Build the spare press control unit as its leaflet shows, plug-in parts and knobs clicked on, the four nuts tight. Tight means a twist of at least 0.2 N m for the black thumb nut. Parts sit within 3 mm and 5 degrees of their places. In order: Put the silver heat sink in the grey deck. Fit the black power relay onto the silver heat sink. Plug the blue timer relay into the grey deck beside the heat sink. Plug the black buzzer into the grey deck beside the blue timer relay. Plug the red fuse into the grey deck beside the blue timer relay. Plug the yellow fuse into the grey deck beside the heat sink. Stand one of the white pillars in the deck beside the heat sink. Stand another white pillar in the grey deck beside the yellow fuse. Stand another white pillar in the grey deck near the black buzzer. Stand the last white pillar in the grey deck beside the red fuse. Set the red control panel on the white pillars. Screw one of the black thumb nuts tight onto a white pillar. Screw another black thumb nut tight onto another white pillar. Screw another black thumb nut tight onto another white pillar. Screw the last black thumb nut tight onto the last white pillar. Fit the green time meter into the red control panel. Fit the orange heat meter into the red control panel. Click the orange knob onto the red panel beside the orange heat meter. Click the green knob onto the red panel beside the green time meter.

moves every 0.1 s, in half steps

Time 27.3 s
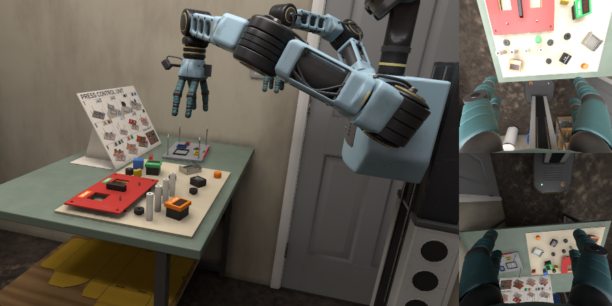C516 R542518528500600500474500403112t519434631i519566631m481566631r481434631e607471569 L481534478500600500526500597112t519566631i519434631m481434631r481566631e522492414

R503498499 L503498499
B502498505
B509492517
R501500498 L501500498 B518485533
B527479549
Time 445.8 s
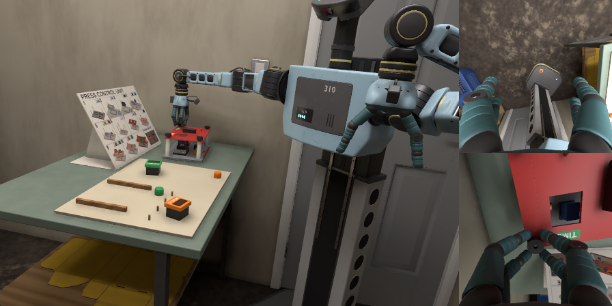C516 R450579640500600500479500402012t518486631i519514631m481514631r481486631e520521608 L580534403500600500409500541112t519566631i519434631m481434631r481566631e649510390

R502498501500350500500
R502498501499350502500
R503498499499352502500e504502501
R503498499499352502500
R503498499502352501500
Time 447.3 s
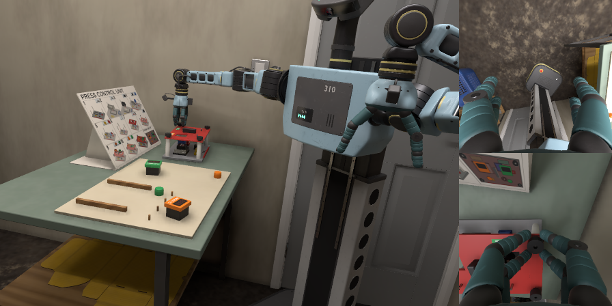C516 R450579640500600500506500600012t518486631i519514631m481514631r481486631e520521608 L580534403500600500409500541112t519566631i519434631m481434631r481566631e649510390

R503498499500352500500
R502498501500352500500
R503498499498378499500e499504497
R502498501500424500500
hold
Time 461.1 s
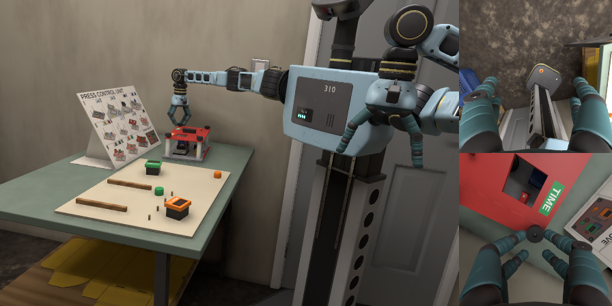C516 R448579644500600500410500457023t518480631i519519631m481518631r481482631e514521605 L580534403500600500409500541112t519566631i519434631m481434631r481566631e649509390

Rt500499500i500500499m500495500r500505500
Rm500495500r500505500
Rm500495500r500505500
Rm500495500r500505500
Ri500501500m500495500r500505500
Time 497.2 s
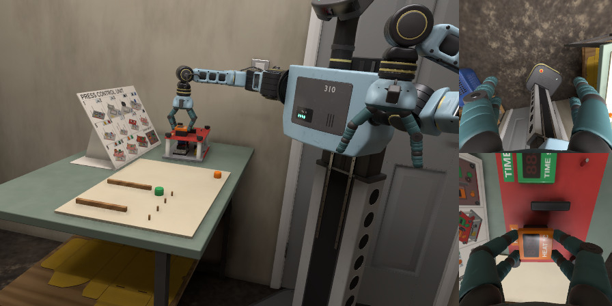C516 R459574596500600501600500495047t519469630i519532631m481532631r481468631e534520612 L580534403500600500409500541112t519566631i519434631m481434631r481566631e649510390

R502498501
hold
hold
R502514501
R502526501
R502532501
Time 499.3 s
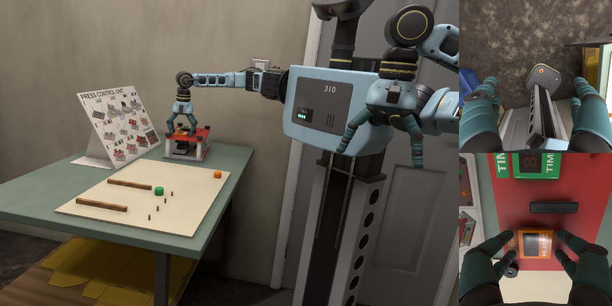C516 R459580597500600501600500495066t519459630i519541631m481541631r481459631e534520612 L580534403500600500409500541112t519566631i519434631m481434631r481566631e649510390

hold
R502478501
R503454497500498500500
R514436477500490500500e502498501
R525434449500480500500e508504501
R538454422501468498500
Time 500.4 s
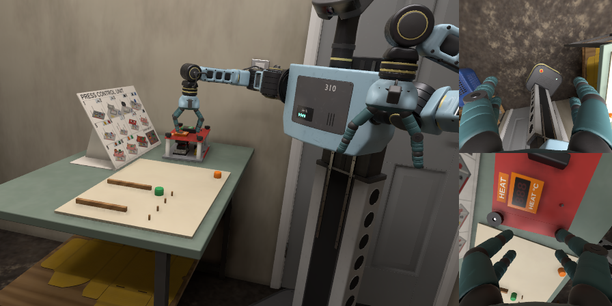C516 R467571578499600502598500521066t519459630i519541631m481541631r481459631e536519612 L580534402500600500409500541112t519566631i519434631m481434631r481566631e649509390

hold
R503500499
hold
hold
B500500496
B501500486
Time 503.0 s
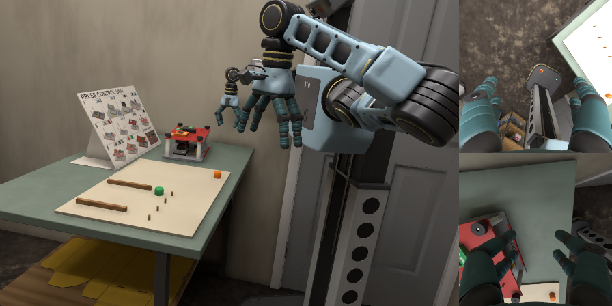C516 R506572626500600501596500473056t519464631i519536631m481536631r481464631e584519627 L529534419500600500439500579112t519566631i519434631m481434631r481566631e584509376

R388496482500508500500t500505500i500495500m500495500r500505500
R373496477499510502500t500505500i500495500m500496500r500504500
R366496472501510503500t500508499i500489498m500489498r500511498
R366496466501510503500t500516497i500475493m500475493r500525493
R368494460501512503500t500499501i500502501m500502501r500498501
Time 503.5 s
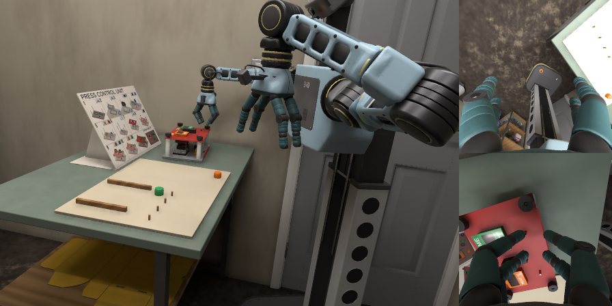C516 R479571621501600500594499466019t519480629i519515628m481515628r481485628e557517629 L529534419500600500439500579112t519566631i519434631m481434631r481566631e584509376

R371494451501512503500m500510502
R374494441501514503500i500514503
R383494427501516503500e379492452 Le502500501
R394496414501518503500
R416494396501520504500
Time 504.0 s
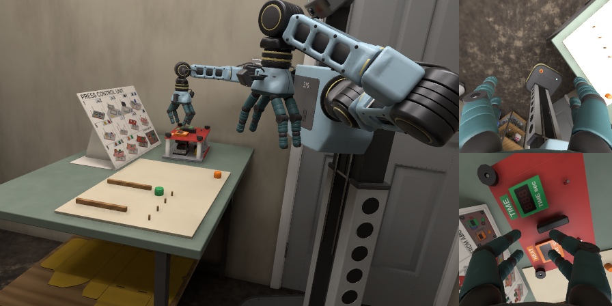C516 R453571607502600500590499456042t519471631i519529631m481529631r481471631e530516621 L529534419500600500439500579112t519566631i519434631m481434631r481566631e584509376

R442496382501520504500
R478500370501520503500
R511504367499518502500
R539508370499518502500
R559510374497516501500
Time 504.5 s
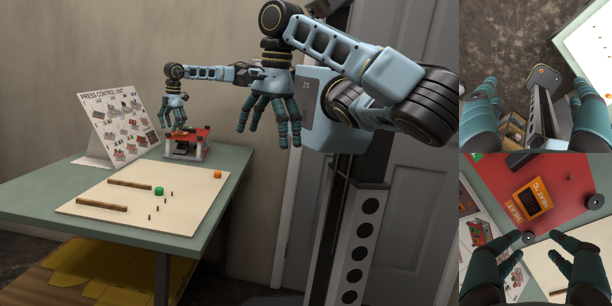C516 R450571582500600501583501445042t519471631i519529631m481529631r481471631e520516614 L529534419500600500439500579112t519566631i519434631m481434631r481566631e584509376

R574514383498514499500
R585518389498512499500
R592520395498512499500e499502502
R597522399498510499500e494502498
R600524402499510497500e489500494
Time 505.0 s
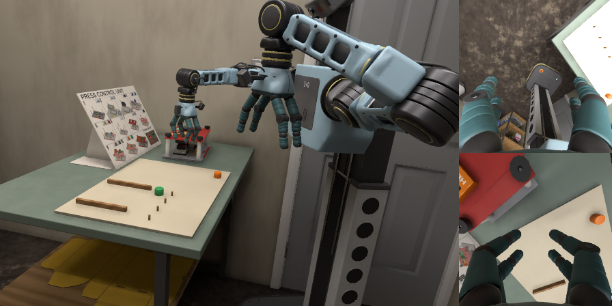C516 R469575556499600501577502437042t519471631i519529631m481529631r481471631e520516614 L529534419500600500439500579112t519566631i519434631m481434631r481566631e584509376

R603528406499508497500
R604530410499508497500
R604536414496508499500
R602542420496508499500
R598548427498506499500
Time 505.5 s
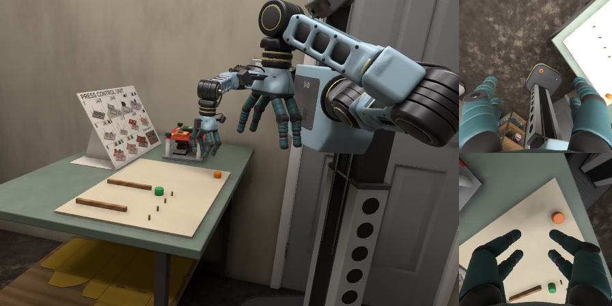C516 R488582539499600501573501432042t519471631i519529631m481529631r481471631e516519610 L529534419500600500439500579112t519566631i519434631m481434631r481566631e584509376

R578550444499504497500
R552546463
R527532482499502497500
hold
hold
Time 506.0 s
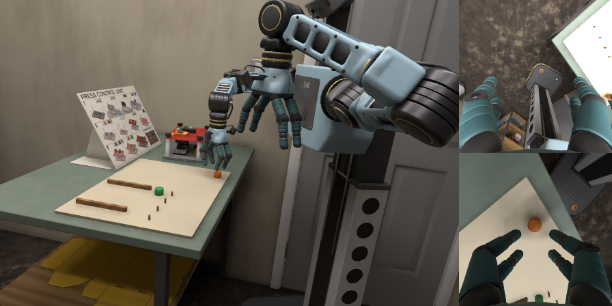C516 R499590531500600501572500430042t519471631i519529631m481529631r481471631e512523605 L529534419500600500439500579112t519566631i519434631m481434631r481566631e584509376

hold
R502500501
hold
R501510503
R502526507497500501500
R502542507
R503548505e501512498
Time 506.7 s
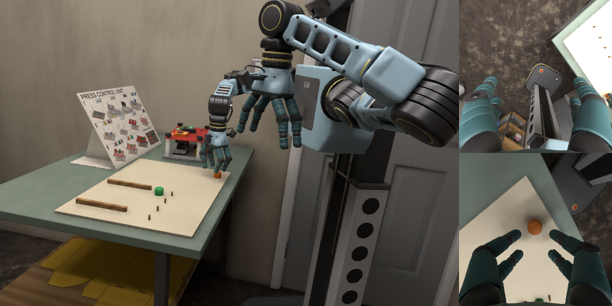C516 R499594532500600500572500430042t519471631i519529631m481529631r481471631e513524606 L529534419500600500439500579112t519566631i519434631m481434631r481566631e584509376

R503540503
R502524501
hold
hold
hold
hold
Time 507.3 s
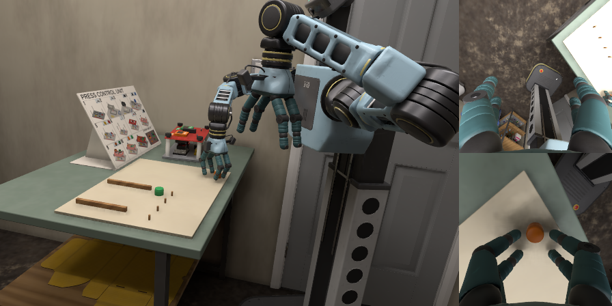C516 R499599532500600499572500430042t519471631i519529631m481529631r481471631e512525605 L529534419500600500439500579112t519566631i519434631m481434631r481566631e584509376

hold
R501500503
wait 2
R501498503t500512500i500488500m500488500r500512500
hold
R501498503t500503499i500495499m500495499r500505499
Rt500511496i500482494m500482494r500519493
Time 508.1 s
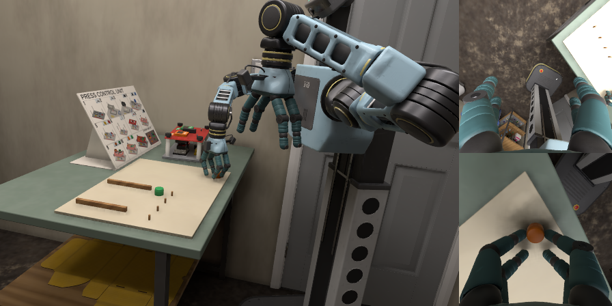C516 R499599532500600499572500430025t519479631i519521631m481520631r481481631e512525605 L529534419500600500439500579112t519566631i519434631m481434631r481566631e584509376

Rt500519492i500472487m500474488r500527487
Rt500525489i500466481m500467482r500533481
Rm500479487r500521487
Rt499521491i500468483m500483490r500517490
Rt499519493i500470486m500485493r500514493
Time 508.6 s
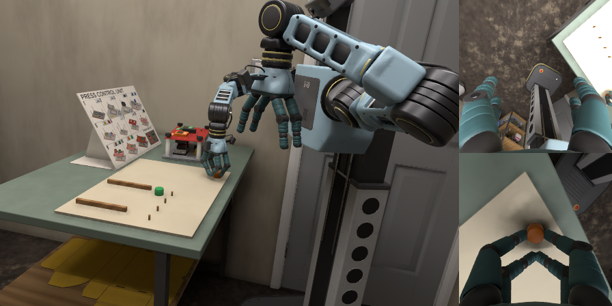C516 R499599532500600499572500430020t519482630i519518630m481506626r481495625e513525605 L529534419500600500439500579112t519566631i519434631m481434631r481566631e584509376

Rt500518494i500472488m500487494r500513494
Rt500517494i500474488m500488494r500511494
Rt500515494i500476489m500490495r500510495
Rt500513496i500479492m500493497r500507497
Rt500511496i500481493m500496498r500504498
Rt500510497i500483494m500497499r500503499
Rt500509497i500485494m500498499r500502499
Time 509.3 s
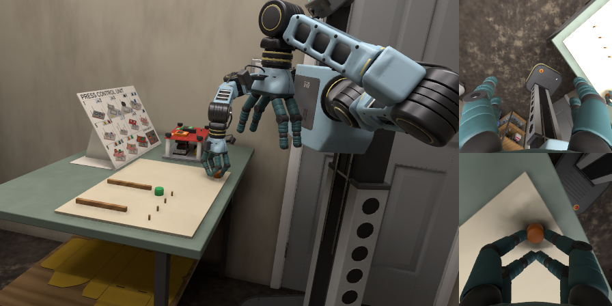C516 R499599532500600499572500430021t518481631i519519631m481507627r481494627e512525605 L529534419500600500439500579112t519566631i519434631m481434631r481566631e584509376

R501494503i500486495m500499500r500501500
R501484503t500508498m500500499r500501500
R502474501i499487496m500500499r500499500
R502466501t500507498m500501500
R502464501i499488496
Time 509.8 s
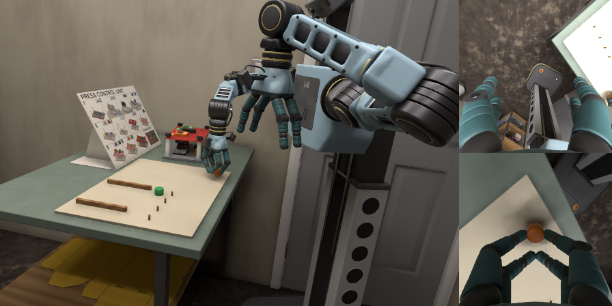C516 R499597532500600499572500430022t518481631i519519631m481508627r481493627e513524606 L529534419500600500439500579112t519566631i519434631m481434631r481566631e584509376

R502464501i499488496
R502472501i499487496m500499500
R502482501
hold
hold
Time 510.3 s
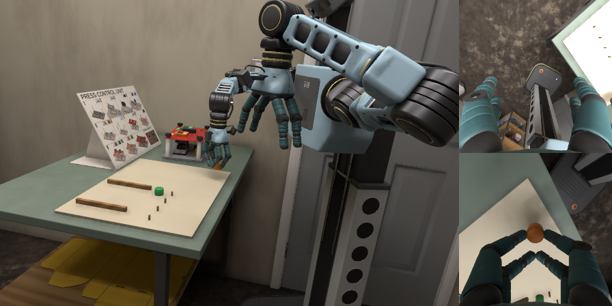C516 R499591532500600499572500430022t518481631i519519631m481508627r481493627e513522607 L529534419500600500439500579112t519566631i519434631m481434631r481566631e584509376

hold
R482488509500494500500t500511496i499483493m500496498r500505498
R458476518500486500500t500519492i499471486m500484491r500516491
R427460529500474500500t500527486i499460475m500474482r500526482
R408448537500464500500i499460475
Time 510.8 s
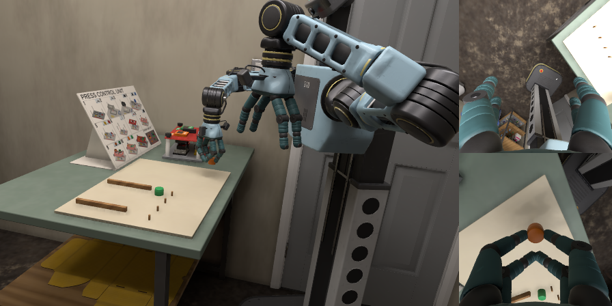C516 R491586535500600499578499437020t518483630i519519631m481505626r481495626e514521608 L529534419500600500439500579112t519566631i519434631m481434631r481566631e584509376

R393442544500458500500t500527487i499459474m500475483r500525483
R388438551500454500500i499459474
R388438553499450502500i499459474
R388440558501444503500e491476489
R389442562501440503500e485476482
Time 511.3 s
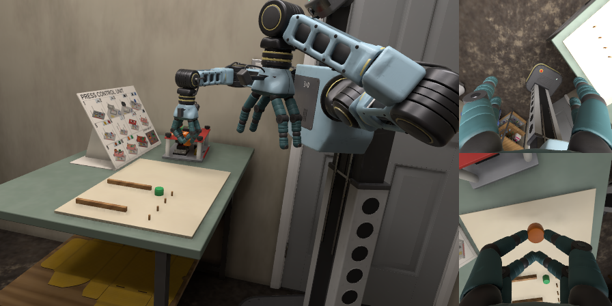C516 R467574546501600499595499469019t518483630i519519631m481505626r481495626e514516608 L529534419500600500439500579112t519566631i519434631m481434631r481566631e584509376

R391444567501434503500
R398448572501428503500i499459474
R407454579501420503500i499459474
R425468580501416503500i499459474
R445478583501414503500t500526488i499459474
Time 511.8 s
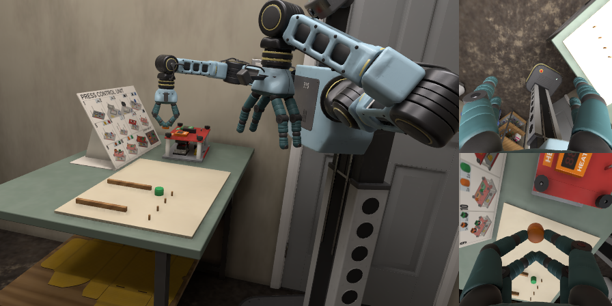C516 R447564562502600499597499524019t518483630i519519631m481505626r481495626e511513604 L529534419500600500439500579112t519566631i519434631m481434631r481566631e584509376

R470490583501414503500i499459474
R494496582501414503500i499459474
R520502580499414502500i498459473
R543504580499414502500i498459473
R569506578500414500500i498459473
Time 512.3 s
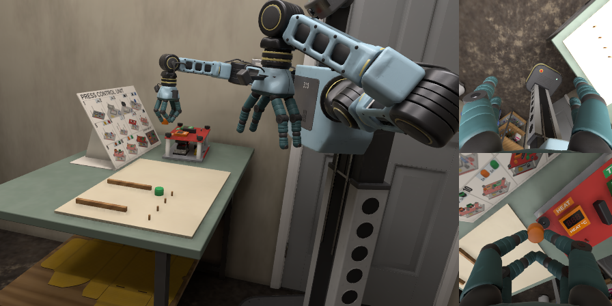C516 R448564579501600499564500577019t518483630i519519631m481505626r481495626e516514610 L529534419500600500439500579112t519566631i519434631m481434631r481566631e584509376

R589508576502416501500i498459473
R608512569500420500500i498459473
R618514564501424498500i498459473
R622520557501432498500i498459473
R616526549501442498500i498459473
